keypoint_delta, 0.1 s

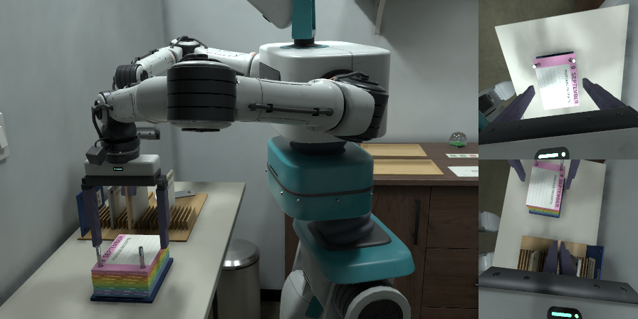R -264 388 1062, -4 94 -34, -99 -1 10, 5. L -222 419 869, 0 100 0, -99 0 11, 122. Base. Camera 505, -1 29 96, 100 3 0

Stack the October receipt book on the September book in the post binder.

R500447500495500501505500499 L505459498495496506494504499 B500500500
